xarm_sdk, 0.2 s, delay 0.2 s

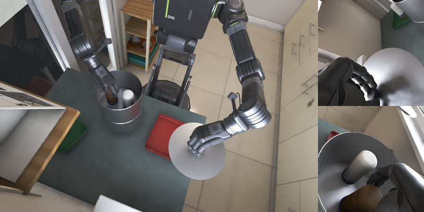R 506 -183 265, 0 -1 -100, 43 90 -1, 55, tips 15 11 125, 24 81 125, 7 82 125, -10 42 58, -22 40 52. L 661 252 363, 30 3 -95, -37 93 -9, 17, tips 13 -31 124, 21 -62 125, 4 -63 125, -12 -59 122, -28 -61 109. Base. Camera 925 129 1028, -48 -8 -87, -33 94 9
right.set_servo_cartesian([505.8, -182.8, 265.3, -179.6, 0.1, 154.4])
right.set_gripper_position(490)
right.move_thumb(14.6, 11.0, 124.5)
right.move_index(24.1, 81.0, 125.3)
right.move_middle(6.6, 81.7, 125.4)
right.move_ring(-9.9, 41.9, 58.3)
right.move_little(-21.8, 40.3, 52.5)
left.set_servo_cartesian([660.6, 251.6, 362.7, -174.7, 16.5, -156.9])
left.set_gripper_position(146)
left.move_thumb(13.1, -31.4, 124.0)
left.move_index(20.7, -62.3, 125.1)
left.move_middle(4.2, -63.4, 124.8)
left.move_ring(-12.4, -58.9, 121.8)
left.move_little(-27.9, -60.8, 109.2)
base.move(0.0, 0.0, 0.0)

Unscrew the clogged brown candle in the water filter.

right.set_servo_cartesian([505.6, -181.3, 265.4, -179.8, 0.0, 118.4])
right.set_gripper_position(489)
right.move_thumb(15.4, 11.3, 124.5)
right.move_index(24.2, 81.2, 125.3)
right.move_middle(6.6, 82.0, 125.5)
right.move_ring(-9.9, 39.2, 64.4)
right.move_little(-20.7, 38.8, 59.7)
left.set_servo_cartesian([661.2, 252.1, 363.3, -174.6, 16.5, -156.8])
left.set_gripper_position(12)
left.move_thumb(16.1, -46.3, 119.1)
left.move_index(19.8, -54.3, 122.1)
left.move_middle(3.9, -58.4, 122.6)
left.move_ring(-12.4, -58.8, 121.8)
left.move_little(-27.8, -60.8, 109.2)
base.move(0.0, 0.2, 0.0)
